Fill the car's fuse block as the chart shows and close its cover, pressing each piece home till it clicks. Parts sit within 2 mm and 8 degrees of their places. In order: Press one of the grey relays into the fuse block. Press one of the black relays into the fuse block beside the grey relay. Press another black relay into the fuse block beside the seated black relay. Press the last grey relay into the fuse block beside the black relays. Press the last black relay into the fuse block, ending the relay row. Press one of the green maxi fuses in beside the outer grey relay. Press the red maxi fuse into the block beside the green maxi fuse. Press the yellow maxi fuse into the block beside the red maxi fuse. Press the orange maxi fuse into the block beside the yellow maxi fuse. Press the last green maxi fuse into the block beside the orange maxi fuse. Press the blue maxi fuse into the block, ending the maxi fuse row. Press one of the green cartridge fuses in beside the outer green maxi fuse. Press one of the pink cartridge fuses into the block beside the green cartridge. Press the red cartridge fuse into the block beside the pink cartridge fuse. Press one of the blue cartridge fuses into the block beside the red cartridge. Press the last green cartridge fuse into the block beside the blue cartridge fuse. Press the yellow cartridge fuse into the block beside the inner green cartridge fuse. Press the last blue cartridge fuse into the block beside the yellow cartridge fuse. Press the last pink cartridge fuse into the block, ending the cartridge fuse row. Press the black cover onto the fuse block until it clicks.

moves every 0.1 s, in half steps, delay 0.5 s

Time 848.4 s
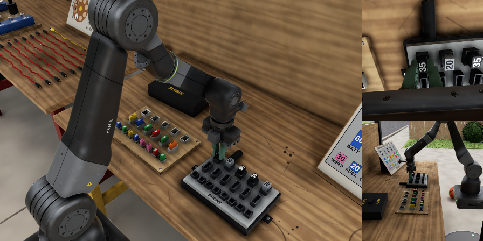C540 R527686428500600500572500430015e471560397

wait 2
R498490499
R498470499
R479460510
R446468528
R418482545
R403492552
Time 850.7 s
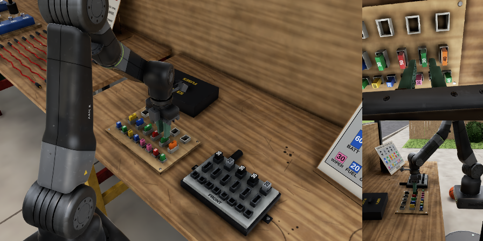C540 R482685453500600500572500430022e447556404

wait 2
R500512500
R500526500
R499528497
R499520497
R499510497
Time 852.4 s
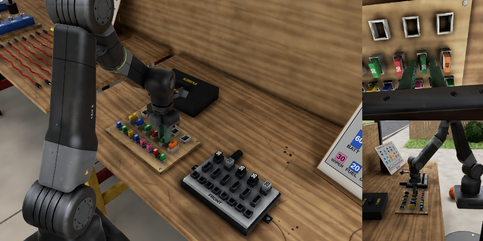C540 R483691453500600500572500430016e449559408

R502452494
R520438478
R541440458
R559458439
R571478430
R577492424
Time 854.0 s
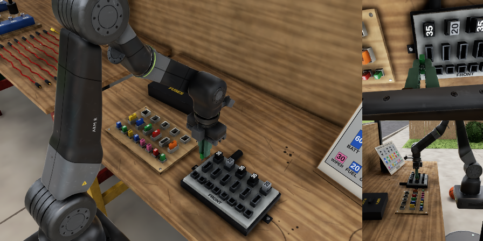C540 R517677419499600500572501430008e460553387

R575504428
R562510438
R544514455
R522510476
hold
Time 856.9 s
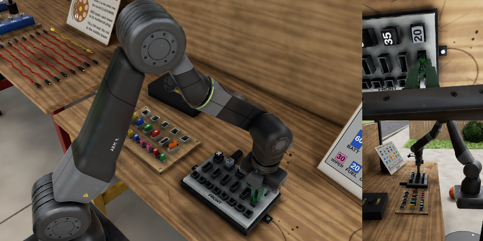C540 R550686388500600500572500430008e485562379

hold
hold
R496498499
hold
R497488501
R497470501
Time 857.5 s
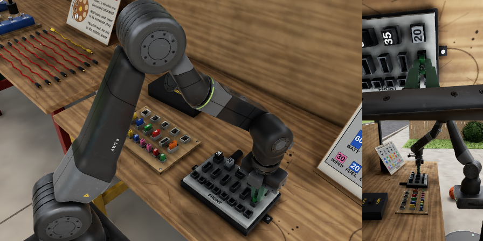C540 R550685388500600501572500430009e485561379

R483462515
R457470538
R435482559
R425490570
R421496575
R421500575
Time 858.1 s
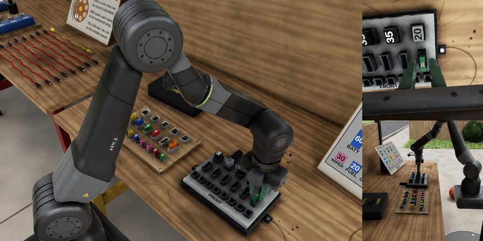C540 R550682388500600500572500430022e483560378

R421500575
R420498573
R420498573
R420498573
R421500575
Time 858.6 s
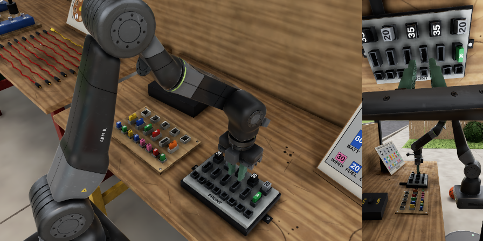C540 R534678403501600500572500430022e470555382

R421500575
R421500575
R421498575
R421498575
R423500573
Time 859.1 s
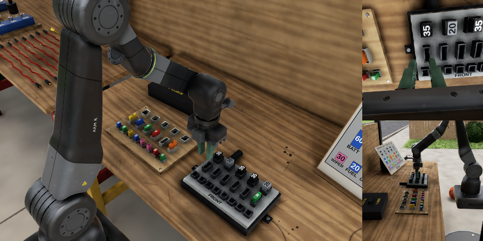C540 R514678423501600500572499430022e459553388

R424506574
R424514574
R435524562
R456536542
R478534521
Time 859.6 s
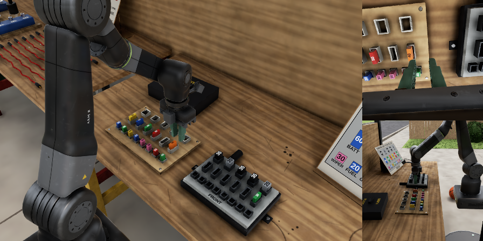C540 R493678442501600500572499430022e450553394

R493518507
hold
hold
hold
hold
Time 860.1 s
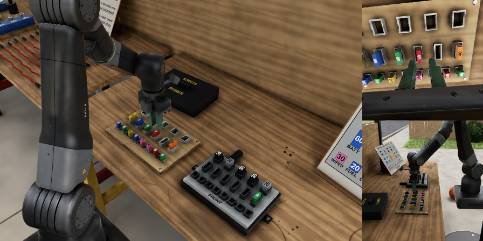C540 R475683459501600500572499430022e444556405

hold
R502498497
hold
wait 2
R500514500
R500528500
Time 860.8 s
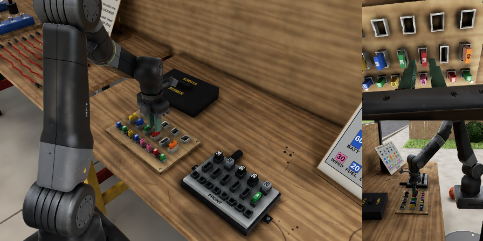C540 R475685460500600500572500430022e444557407

R501530498
R499520497
R499510497
hold
hold
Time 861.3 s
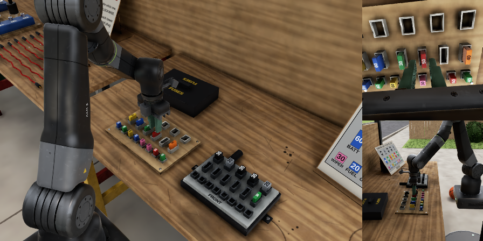C540 R475687460500600500572500430022e444558408

R499498497500500500478
hold
hold
hold
R501494498
R501474498
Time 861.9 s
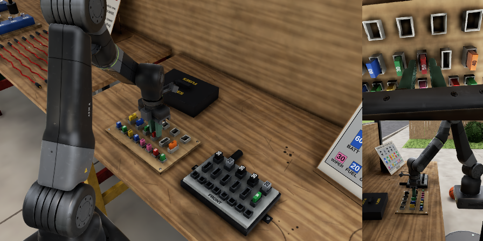C540 R475691460500600500572500430022e445560411

R503452495
R520438478
R541438458
R561458437
R573478426
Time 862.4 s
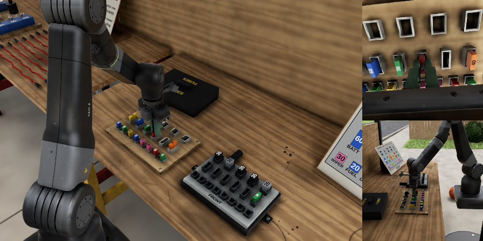C540 R475690460500600500572500430008e445560411

R578492423
R580498424
R578500423
R579500421
R579500421
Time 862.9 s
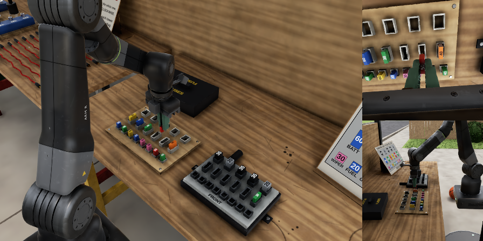C540 R485678451500600501572500430008e446554399

R581500422
R580498424
R580500424
R579500421
R579500421
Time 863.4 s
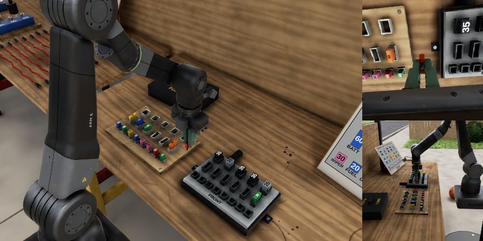C540 R506677430500600501572501430008e454552390

R578502423
R577504427
R565510438
R546514454
R524510475
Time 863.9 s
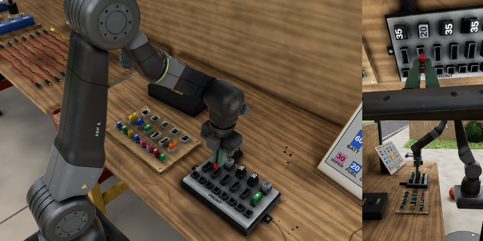C540 R527677410500600501572501430008e465553384

hold
hold
hold
hold
hold
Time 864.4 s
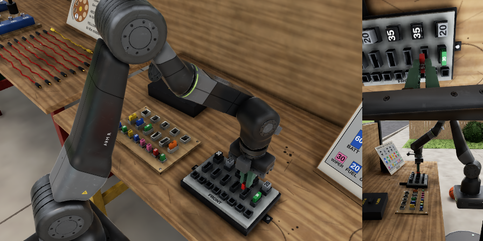C540 R544679394500600501572501430008e477557380

R494500501
hold
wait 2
R498506499
R498516499
R498526499
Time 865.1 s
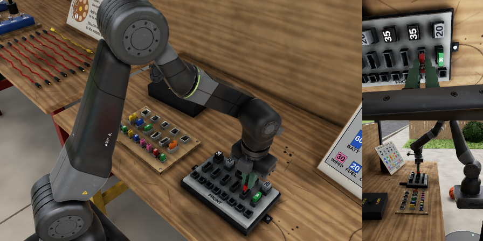C540 R544680394500600500572500430008e477558380

R500528500
R499528502
R499524502
R499524502
hold
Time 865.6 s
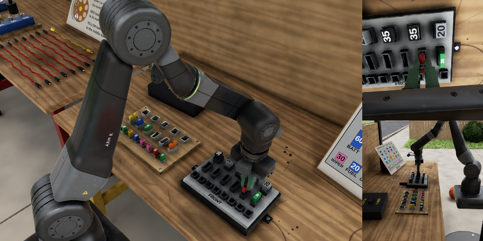C540 R544682394500600500572500430008e478558381

R500508500
R500498500
R500496500
hold
R499496502
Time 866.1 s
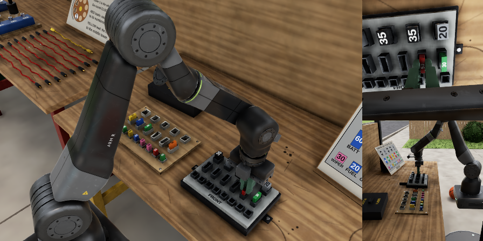C540 R544685394500600500572500430008e481560382

hold
R499496502500500500514
hold
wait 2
R498494499
R498478499
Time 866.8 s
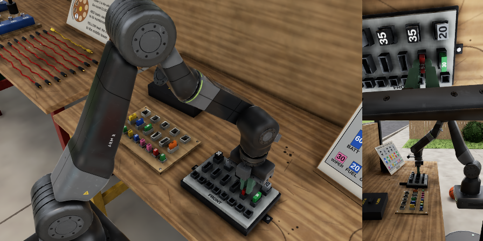C540 R544685394500600500572500430008e480560382

R493464503
R470466526
R445476552
R426488568
R421496572
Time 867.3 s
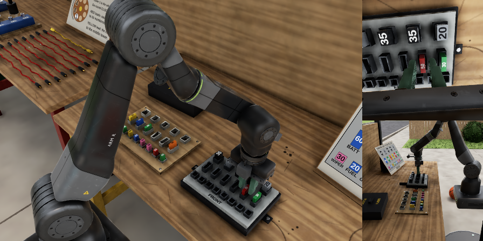C540 R544684394500600500572500430022e480559382

R420498573
R420498573
R420500573
R420500573
R421500575
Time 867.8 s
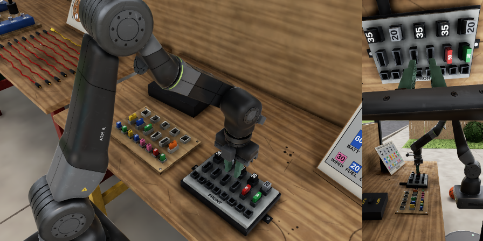C540 R532678405500600500572500430022e471555383

R421498575
R421498575
R421498575
R421500575
R421500575
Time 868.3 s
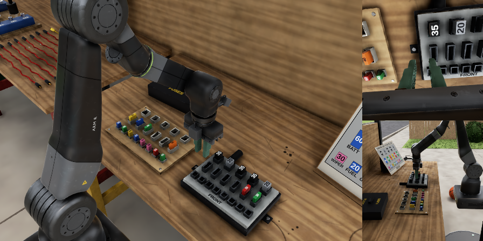C540 R511678425500600499572499430022e459553388

R421500575
R421500575
R424500574
R423498573
R421500575
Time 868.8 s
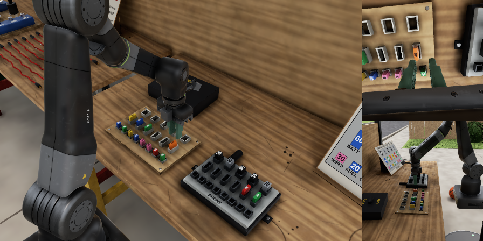C540 R491678445500600499572499430022e450553395

R421502575
R425510572
R429518567
R446530550
R467536530
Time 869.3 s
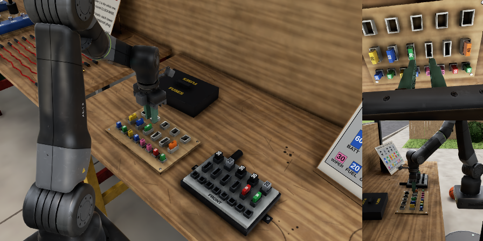C540 R470678465500600500572499430022e441555403

R486526513
hold
hold
hold
hold
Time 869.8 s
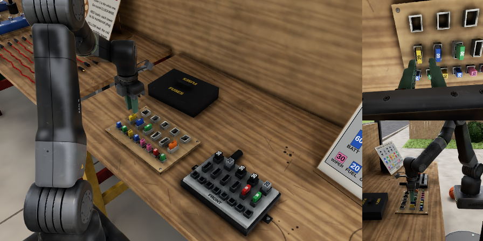C540 R452683482500600499572499430022e434561415

hold
hold
R503498495
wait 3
R498514499
R498526499
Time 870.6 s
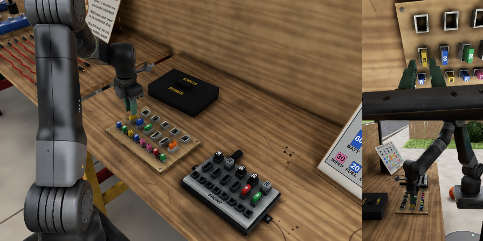C540 R451685483500600500572500430022e433563418

R501528498
R501520498
hold
R499502497
hold
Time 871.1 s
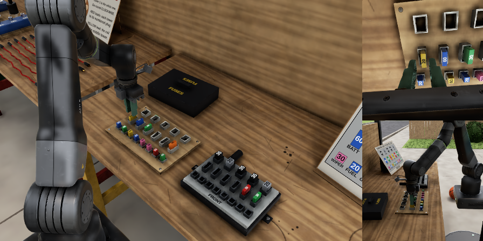C540 R452687483500600500572500430022e433563419

R501498496500500500478
hold
hold
hold
hold
hold
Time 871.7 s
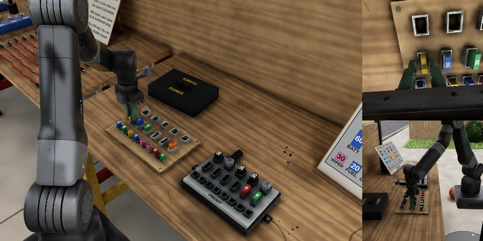C540 R452691483500600500572500430022e433565422

R501484498
R501462498
R512444486
R530436467
R552446446
R568468433
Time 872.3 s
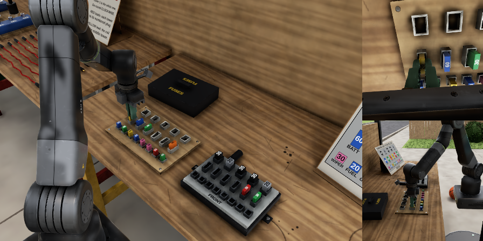C540 R452691483500600500572500430008e433565422

R577486424
R579496421
R579498421
R578498423
R578498423
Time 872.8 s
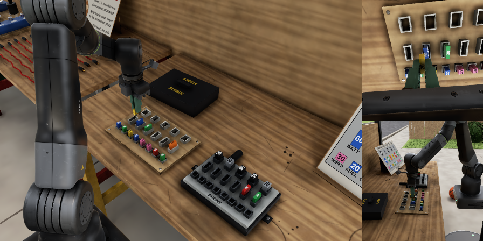C540 R460678475500600500572500430008e436558411

R579500421
R581500422
R581500422
R578498423
R578498423
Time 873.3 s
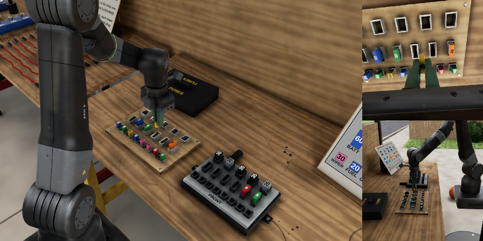C540 R480677455499600500572500430008e444554400

R578498423
R581500422
R581500422
R578500423
R578500423
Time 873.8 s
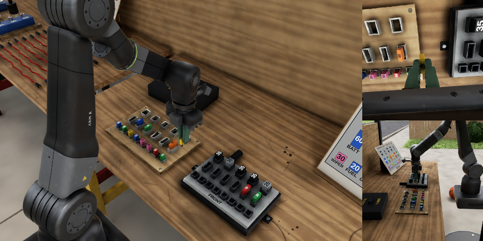C540 R501677435499600500572501430008e452552392

R580502424
R571506433
R556512447
R537512465
hold
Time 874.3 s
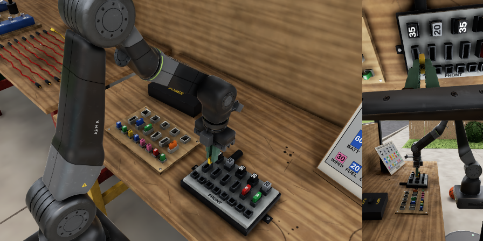C540 R523677414499600500572501430008e462553386

R501500496
hold
hold
hold
hold
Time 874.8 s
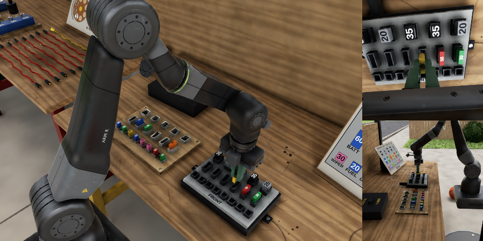C540 R538679400499600500572500430008e473556382

R496498502
hold
R496500502
R497500501
hold
R498500499
R498508499
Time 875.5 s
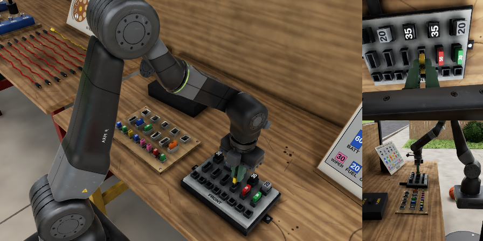C540 R537679400500600500572500430008e473556382

R497518498
R497524498
R498526499
R500526500
R500524500
R500522500
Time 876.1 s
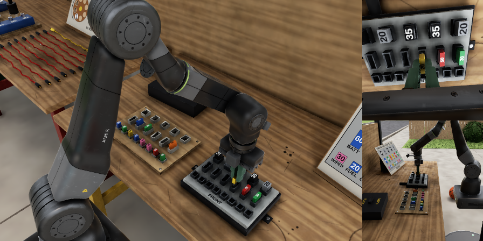C540 R537681400500600500572500430008e474556383

hold
R499506502
R499496502
R497494501
hold
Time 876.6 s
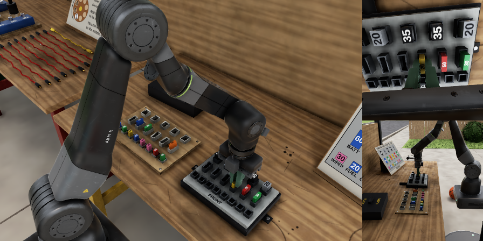C540 R537686400500600500572500430008e477558384

hold
R500494500501500498514
hold
hold
hold
hold
